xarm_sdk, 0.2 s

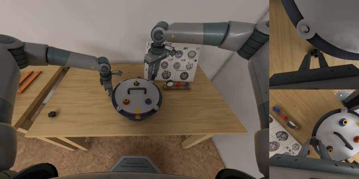R 612 -100 179, 0 0 -100, -63 78 0, 37. L 582 185 23, 0 0 -100, -97 -26 0, 28. Base. Camera 135 2 603, 65 2 -76, 2 -100 0
right.set_servo_cartesian([612.4, -100.0, 179.0, -180.0, 0.0, -140.9])
right.set_gripper_position(245)
left.set_servo_cartesian([582.4, 184.5, 22.9, -180.0, 0.3, -75.0])
left.set_gripper_position(184)
base.move(0.0, 0.0, 0.0)

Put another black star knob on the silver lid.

right.set_servo_cartesian([612.1, -100.2, 179.5, -179.9, 0.0, -140.9])
right.set_gripper_position(179)
left.set_servo_cartesian([584.0, 225.5, 39.1, -180.0, 0.3, -75.0])
left.set_gripper_position(0)
base.move(-0.1, 0.0, 0.0)
